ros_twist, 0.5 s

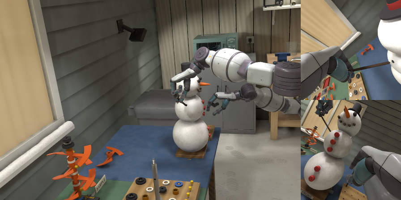R 734 -14 193, 60 20 -77, 77 9 63, 12, tips 21 35 153, 23 81 155, 9 54 93. L 851 338 392, 10 21 -97, -99 -7 -12, 0, tips 22 -48 153, 25 -69 155, 9 -56 79. Base. Camera 484 1828 914, 31 -90 -32, -95 -30 -10

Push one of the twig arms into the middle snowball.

right_twist: {linear: {x: 0.000, y: 0.000, z: 0.000}, angular: {x: 0.00, y: 0.00, z: 0.00}}
right_gripper: {position: 0.013}
right_thumb: {thumb_x: 0.000, thumb_y: 0.000, thumb_z: 0.000}
right_index: {index_x: 0.000, index_y: 0.000, index_z: 0.000}
right_middle: {middle_x: 0.000, middle_y: 0.000, middle_z: 0.000}
left_twist: {linear: {x: -0.003, y: -0.030, z: -0.020}, angular: {x: -0.03, y: -0.01, z: 0.02}}
left_gripper: {position: 0.000}
left_thumb: {thumb_x: 0.000, thumb_y: 0.000, thumb_z: 0.000}
left_index: {index_x: 0.000, index_y: 0.000, index_z: 0.000}
left_middle: {middle_x: 0.000, middle_y: 0.000, middle_z: 0.000}
cmd_vel: {linear: {x: 0.000, y: 0.000}, angular: {z: 0.000}}
